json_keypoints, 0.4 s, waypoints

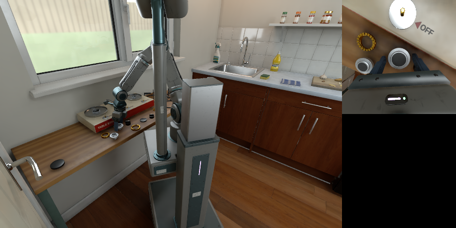R 252 366 25, 6 18 -98, 93 -36 -1, 74. Base. Camera -701 273 605, 85 -23 -48, -26 -97 0
{"arm": {"points": [244.9, 345.0, 142.6, 207.9, 383.1, 25.1, 295.8, 349.2, 24.2]}, "base": [0.0, 0.0, 0.000]}

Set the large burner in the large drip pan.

{"arm": {"points": [245.2, 345.0, 141.2, 219.5, 378.8, 23.6, 284.9, 353.6, 23.0]}, "base": [0.1, 0.0, 0.000]}
